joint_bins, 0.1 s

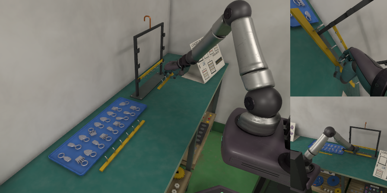R joints 49 44 8 94 -76 -17 25, 558 -377 904, 19 -35 -92, 98 9 16, 5, tips 18 31 108, 18 58 109, 7 45 63, -10 42 56, -22 41 51. Torso joints 675. Base. Camera 148 719 1496, 40 -74 -54, -89 -46 -1

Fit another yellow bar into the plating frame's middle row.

132 126 129 133 147 109 117 0 128 128 128 128 128 128 128 128 128 128 128 128 128 128 128 128 128 128 128
